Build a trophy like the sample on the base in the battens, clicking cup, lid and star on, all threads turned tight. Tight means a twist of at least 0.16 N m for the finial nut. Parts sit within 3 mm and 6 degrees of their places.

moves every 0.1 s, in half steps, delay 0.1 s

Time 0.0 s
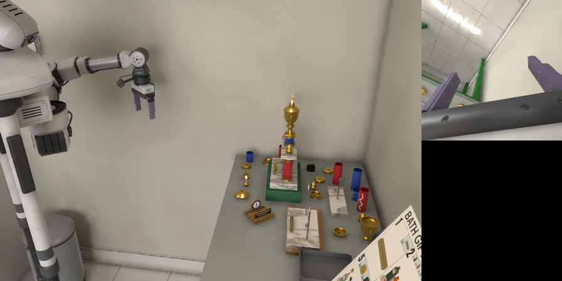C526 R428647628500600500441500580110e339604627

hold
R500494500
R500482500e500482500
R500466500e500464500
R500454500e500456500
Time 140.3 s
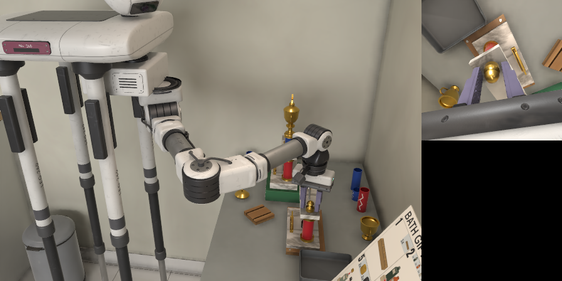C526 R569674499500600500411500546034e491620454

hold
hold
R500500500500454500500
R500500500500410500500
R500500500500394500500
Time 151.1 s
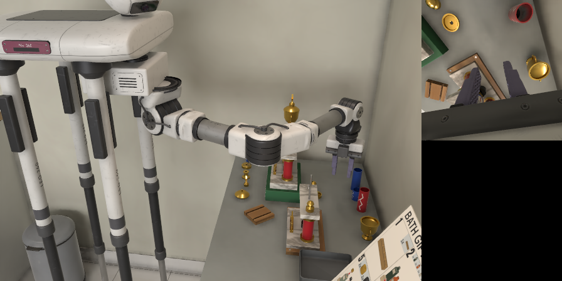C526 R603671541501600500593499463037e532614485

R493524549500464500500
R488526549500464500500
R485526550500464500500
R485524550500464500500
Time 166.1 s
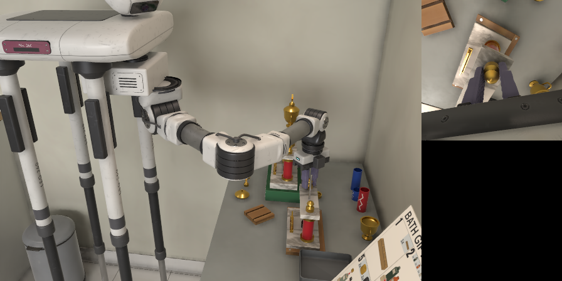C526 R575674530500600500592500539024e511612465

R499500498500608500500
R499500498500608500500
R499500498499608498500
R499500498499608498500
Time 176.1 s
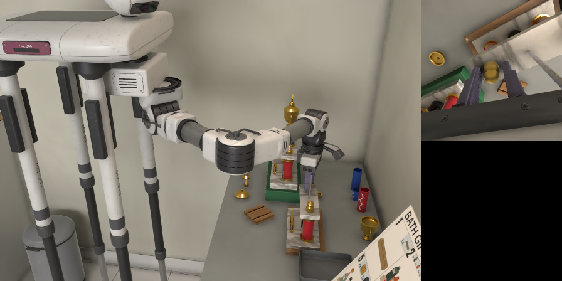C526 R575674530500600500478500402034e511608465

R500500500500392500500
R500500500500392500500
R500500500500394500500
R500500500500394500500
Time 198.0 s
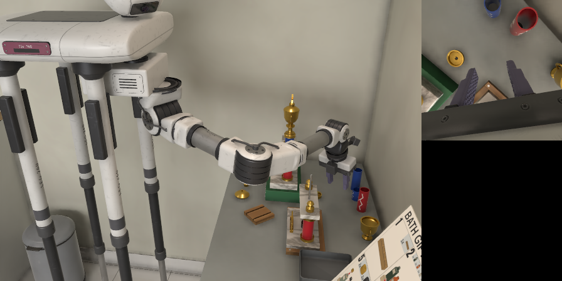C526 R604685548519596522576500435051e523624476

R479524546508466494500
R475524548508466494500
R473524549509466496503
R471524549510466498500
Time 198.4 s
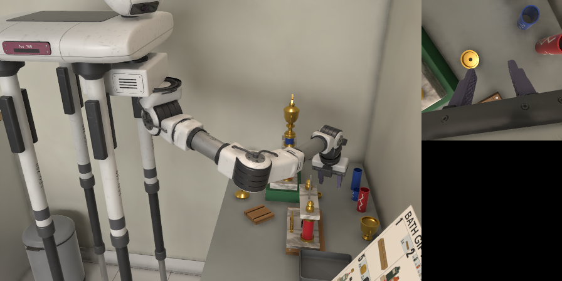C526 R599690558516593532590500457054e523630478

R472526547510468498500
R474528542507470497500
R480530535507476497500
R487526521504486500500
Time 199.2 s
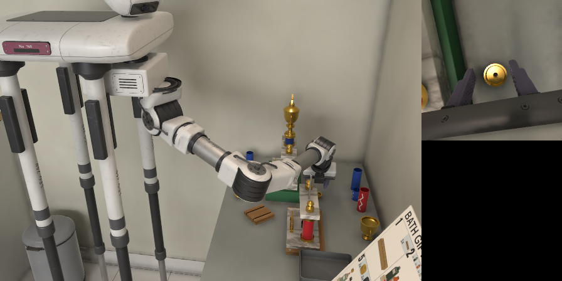C526 R592700570507590543599500484054e523638481

hold
Re508476499
Re514450496
Re516436497
Re515436500
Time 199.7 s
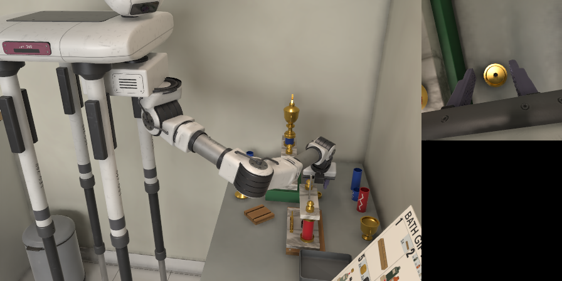C526 R592700570507590543599500483054e526629481

Re515440504
Re511452504
hold
hold
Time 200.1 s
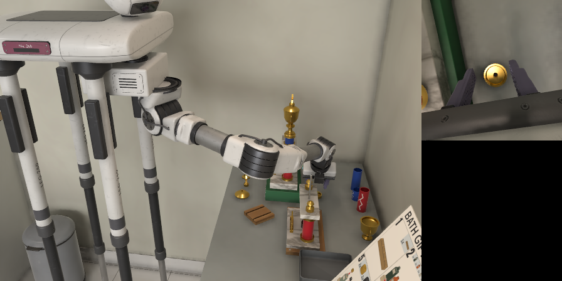C526 R592700570507590543599500483054e528620481

hold
R501518493
R502538490
R501538493
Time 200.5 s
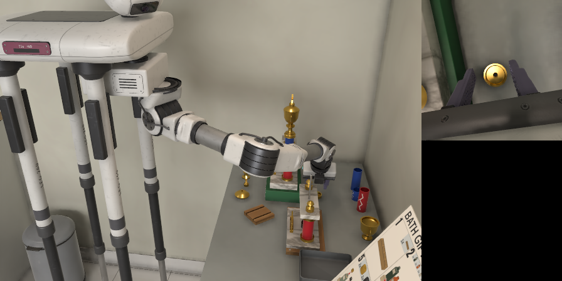C526 R592702569507590543599500483054e528622481

R498528496
R499514498
R500504500
hold
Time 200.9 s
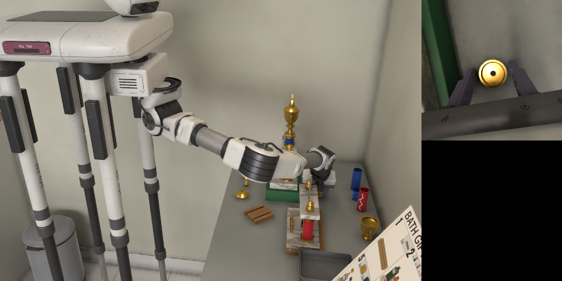C526 R592707568507590543599500483054e528624482

R501500502498500501482
hold
R500500500500500500500
hold
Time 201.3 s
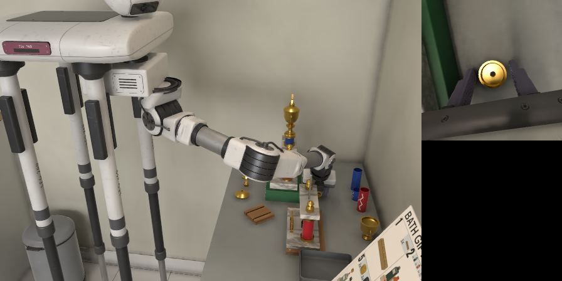C526 R592707568507590543599500483054e528624482

hold
hold
R500496500
R499478498500500500494
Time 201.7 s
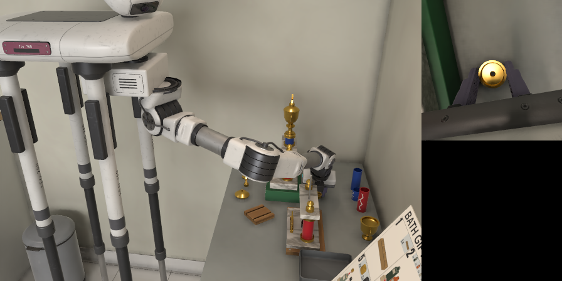C526 R592707568507590543599500483042e528624482

R498456496
R495432489
R493416479
R486412467
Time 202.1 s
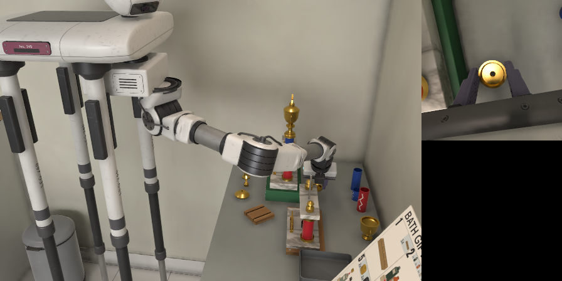C526 R591693566508590543599500483041e526616478

R480418454
R476424445
R476428440
R476432439
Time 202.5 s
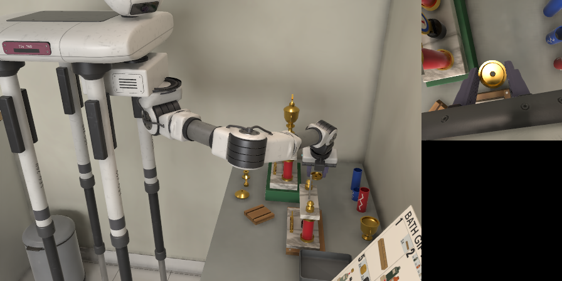C526 R587676554508590543599500483041e516607469

R475432437
R474432435
R474432435
R473432438
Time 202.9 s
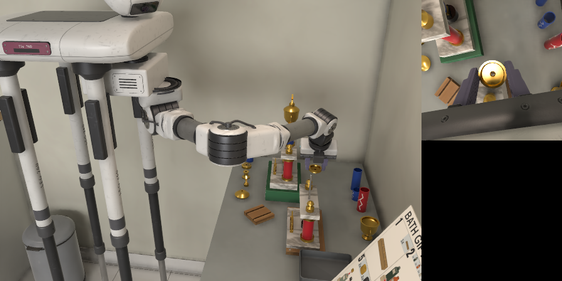C526 R581661540508590543599500483041e504600461

R475432437
R476440440
R477452447
R485480465
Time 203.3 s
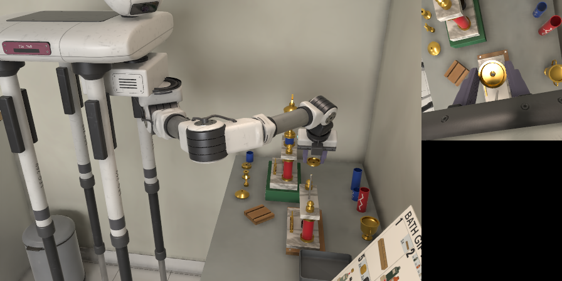C526 R575648527507590543599500483041e492595456

R495504483
hold
R499504498
hold
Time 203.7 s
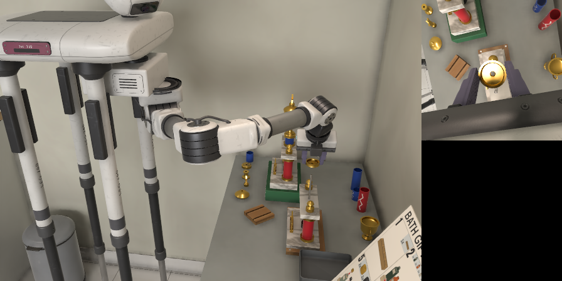C526 R575648525507590543599500484041e491596456

R500500500
R501500497
R495502478500502500500
R489504459
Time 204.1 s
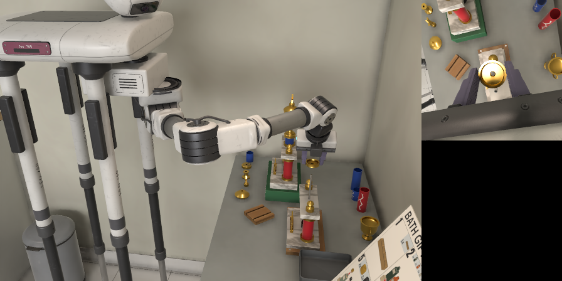C526 R574648524507590543599500483041e491596456

R489510459
R494516470
R498520486
R498522496
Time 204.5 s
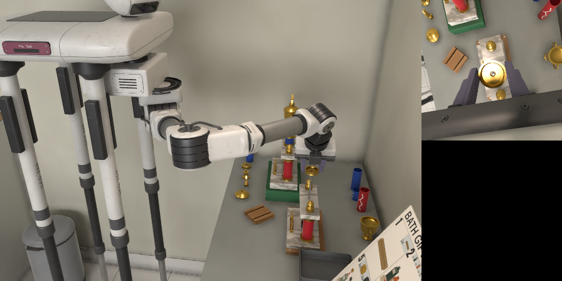C526 R572652516508590543598500483041e485598453

R500532500
R500546500
R500560500
R500568500
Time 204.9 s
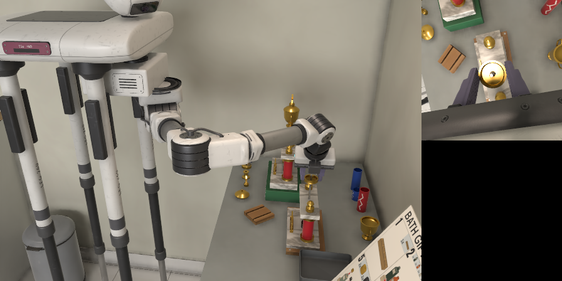C526 R572661516508590543598500483041e486603453

R500562500
R500550500
R500536500
R500526500
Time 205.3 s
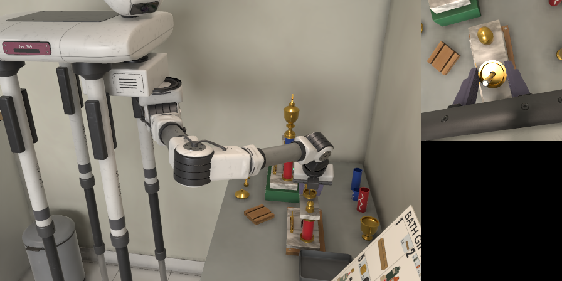C526 R572673516508590543598500483041e487609453

R500512500
hold
hold
R500502500500500500510
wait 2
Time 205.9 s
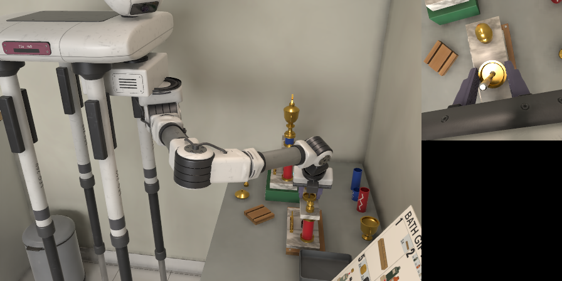C526 R572674516508590543598500483041e487610453

hold
R500488500
R500468500
R496442502
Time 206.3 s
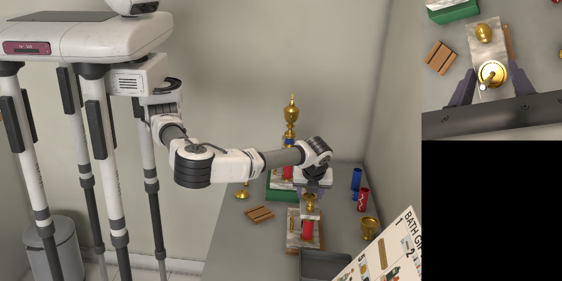C526 R572673516508590543598500483051e486608453

R492420508
R486408519500502500500
R477406532
R463418546500502500500e482446503
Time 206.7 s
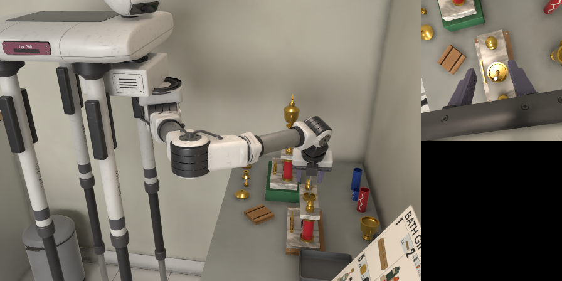C526 R570655519508590543598500482051e484598453

R452434560500504500500e480448504
R442454573501506502500e483456505
R437476580503506501500
R435492582502504499500
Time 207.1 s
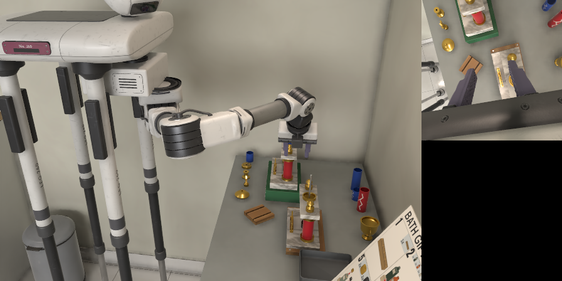C526 R559642533510590542598500478051e480588454

R434502583500504500500
R437506586501506502497
R441508589503506501500e526480515
R446508591502506499500e547498517
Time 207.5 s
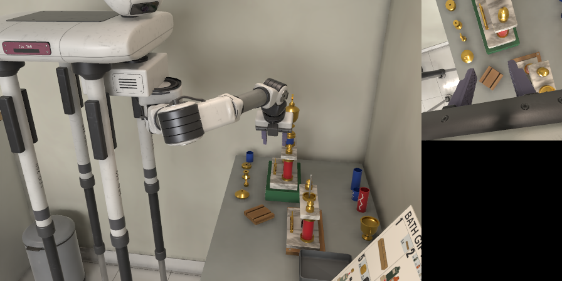C526 R545643552511590542597500474051e483582457

R454510594500506500497e573512523
R462510599500506500500e588500538
R468508603502506499500e598498551
R475508603503506501500e608510564
